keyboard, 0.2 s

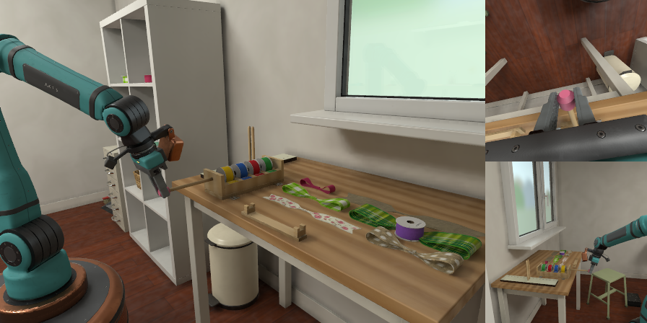R -231 297 826, 24 95 19, -61 0 80, 25. Base. Camera 354, -1 26 97, 100 4 0

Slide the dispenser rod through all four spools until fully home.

> d26 w21 x25
